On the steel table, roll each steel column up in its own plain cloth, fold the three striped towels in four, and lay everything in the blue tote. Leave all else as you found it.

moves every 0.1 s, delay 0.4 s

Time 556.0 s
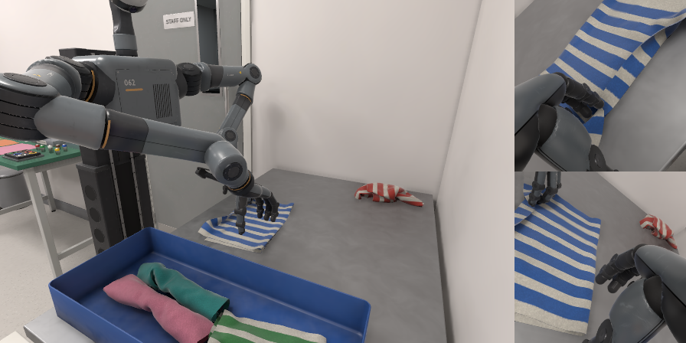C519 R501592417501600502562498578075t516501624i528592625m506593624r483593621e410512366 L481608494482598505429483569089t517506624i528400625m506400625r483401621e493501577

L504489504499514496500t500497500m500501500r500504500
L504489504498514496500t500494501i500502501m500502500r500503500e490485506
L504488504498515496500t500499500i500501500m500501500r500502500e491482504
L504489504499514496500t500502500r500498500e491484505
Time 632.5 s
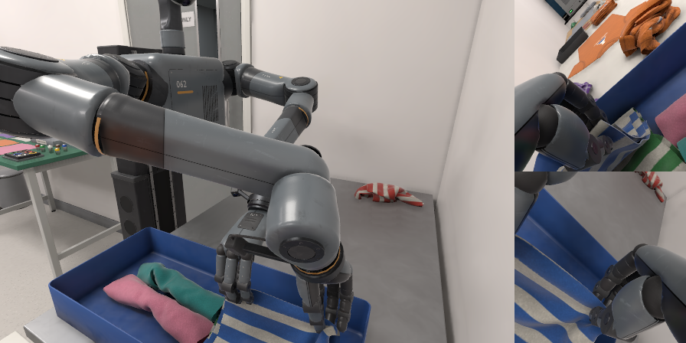C519 R528589334506598482548513587000t516542622i525559624m506558624r487554621e438506339 L497588351497597477548521585001t518459622i525442624m506442624r487445621e536516462

R505517508498500501500 L504517508
R504516507 L503516507501500500500
R503510503499500500500 L502511504501500500500i499510497
R501503501
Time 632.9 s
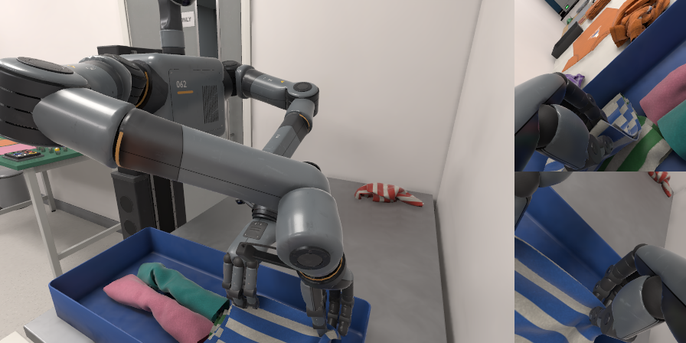C519 R530596338505598480549515586000t516542622i525559624m506558624r487554621e441509339 L499595355498598479548519586001t518459622i525442624m506442624r487445621e536519464

hold
Lt501485494m500505498r500502499
Li499510496
hold
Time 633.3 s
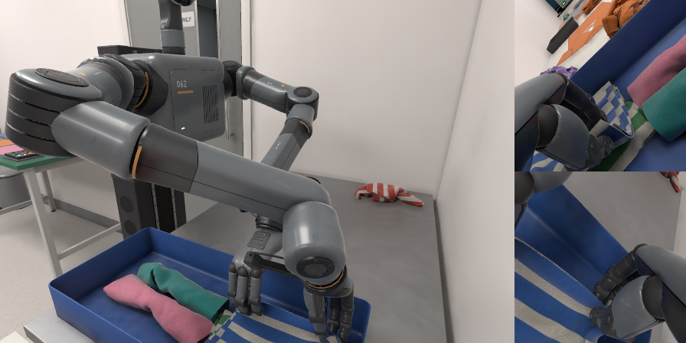C519 R531601340503598478548517586000t516542622i525559624m506558624r487554621e443511340 L500600357499598480548518586001t518459622i525442624m506442624r487445621e536521465

R501500500t502508497i499493498m500496499r500502500 Lt501490497i499507498m500503499r500499500
R501501500t501498500i500498500m500500499r500505500 L499500501t500501500i500501499m500499500r500495500
Rt500489502i500504501m500505501r499509500 L499501501t499510501i500495500m500495500r499491500
R500501500t500490502i500503501m500503501r499506500 L500501501t499508501i500497500m500497500r500495500
R500501501t500486501i501508500m500507500r499508500 L501501501t500512502i501492501m500493501r499492500
